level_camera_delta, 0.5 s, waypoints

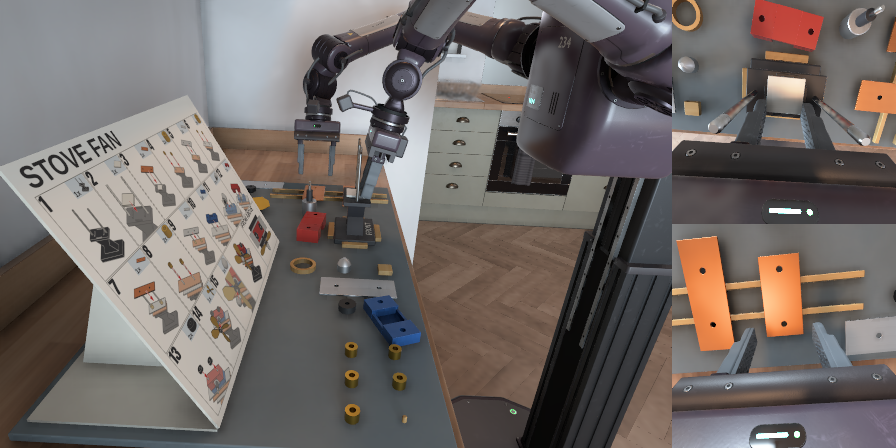R -35 314 1035, -1 96 -28, -100 0 3, 62. L 72 270 789, -23 97 0, 1 0 100, 39. Base. Camera 381, 2 40 91, 100 -5 0

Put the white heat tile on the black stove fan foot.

R500536499 L500501500500500500490 B500500500
